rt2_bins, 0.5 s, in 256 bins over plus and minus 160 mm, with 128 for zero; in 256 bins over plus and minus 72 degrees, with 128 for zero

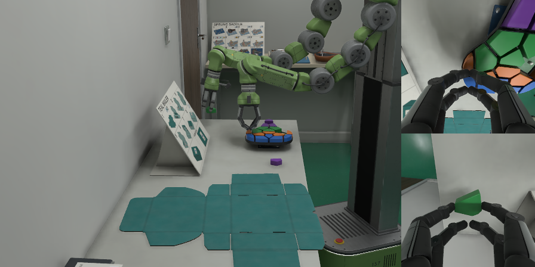R 657 -274 92, 22 -7 -97, 29 96 0, 45, tips 18 -30 146, 18 31 146, -18 9 141, -18 -9 141. L 581 70 87, 8 22 -97, -94 34 0, 0, tips 18 9 145, 18 -4 144, -18 -6 144, -18 7 144. Base. Camera 1328 1909 769, -26 -90 -34, -96 29 -3

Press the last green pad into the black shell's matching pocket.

0 128 128 128 128 128 128 195 128 128 128 128 128 128 128 128 128 128 128 128 127 129 117 128 128 128 255 128 127 129 128 129 128 128 129 129 128 128 129 128 128 128
